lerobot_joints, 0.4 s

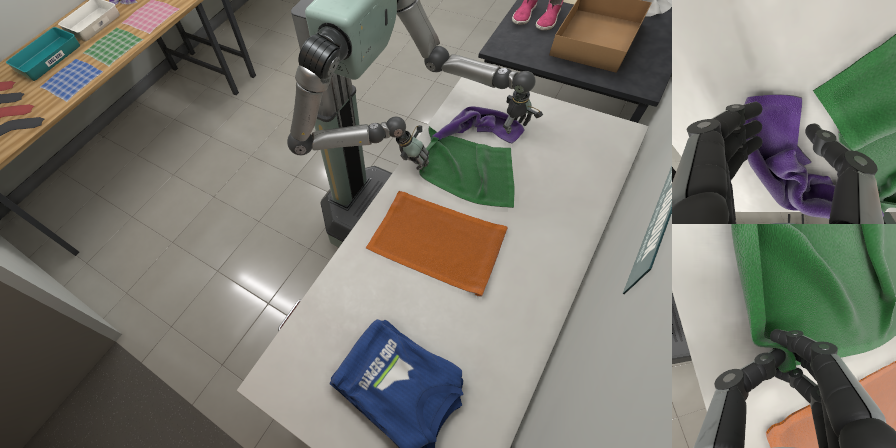R joints -18 22 -33 122 -8 -69 45, 361 -72 847, 38 21 -90, 92 0 39, 0, tips 0 -7 142, 23 -5 144, 0 11 149, -23 -7 141. L joints 25 3 -7 77 1 -100 77, 610 245 887, 3 10 -99, -28 -95 -10, 50, tips 0 35 145, 23 -33 147, 0 -33 147, -23 -33 147. Torso joints 868. Base. Camera 885 -1110 2266, -40 37 -84, 82 56 -14
{"right_j1.pos": -17.9, "right_j2.pos": 21.9, "right_j3.pos": -32.7, "right_j4.pos": 121.5, "right_j5.pos": -7.5, "right_j6.pos": -69.2, "right_j7.pos": 45.0, "right_grip.pos": 0, "right_thumb_x.pos": 0.0, "right_thumb_y.pos": -6.9, "right_thumb_z.pos": 142.1, "right_index_x.pos": 23.0, "right_index_y.pos": -5.3, "right_index_z.pos": 144.1, "right_middle_x.pos": 0.0, "right_middle_y.pos": 10.7, "right_middle_z.pos": 149.4, "right_ring_x.pos": -23.0, "right_ring_y.pos": -7.3, "right_ring_z.pos": 141.1, "left_j1.pos": 24.8, "left_j2.pos": 3.4, "left_j3.pos": -6.5, "left_j4.pos": 76.8, "left_j5.pos": 1.2, "left_j6.pos": -99.9, "left_j7.pos": 76.8, "left_grip.pos": 40, "left_thumb_x.pos": 0.0, "left_thumb_y.pos": 34.7, "left_thumb_z.pos": 145.1, "left_index_x.pos": 23.0, "left_index_y.pos": -33.2, "left_index_z.pos": 146.9, "left_middle_x.pos": 0.0, "left_middle_y.pos": -33.4, "left_middle_z.pos": 146.6, "left_ring_x.pos": -23.0, "left_ring_y.pos": -33.3, "left_ring_z.pos": 147.0, "t1.pos": 868.2, "forward.pos": 0.0, "left.pos": 0.0, "turn_left.pos": 0.0}

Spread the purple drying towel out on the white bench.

{"right_j1.pos": -17.9, "right_j2.pos": 21.8, "right_j3.pos": -32.7, "right_j4.pos": 121.5, "right_j5.pos": -7.6, "right_j6.pos": -69.2, "right_j7.pos": 45.0, "right_grip.pos": 0, "right_thumb_x.pos": 0.0, "right_thumb_y.pos": 8.9, "right_thumb_z.pos": 132.2, "right_index_x.pos": 23.0, "right_index_y.pos": -12.2, "right_index_z.pos": 140.1, "right_middle_x.pos": 0.0, "right_middle_y.pos": -10.4, "right_middle_z.pos": 139.6, "right_ring_x.pos": -23.0, "right_ring_y.pos": -7.7, "right_ring_z.pos": 141.0, "left_j1.pos": 23.6, "left_j2.pos": 3.1, "left_j3.pos": -6.2, "left_j4.pos": 72.3, "left_j5.pos": 1.3, "left_j6.pos": -94.3, "left_j7.pos": 76.1, "left_grip.pos": 40, "left_thumb_x.pos": 0.0, "left_thumb_y.pos": 34.3, "left_thumb_z.pos": 145.0, "left_index_x.pos": 23.0, "left_index_y.pos": -33.0, "left_index_z.pos": 146.8, "left_middle_x.pos": 0.0, "left_middle_y.pos": -32.4, "left_middle_z.pos": 146.5, "left_ring_x.pos": -23.0, "left_ring_y.pos": -32.2, "left_ring_z.pos": 147.0, "t1.pos": 868.2, "forward.pos": -0.1, "left.pos": -0.1, "turn_left.pos": 0.0}
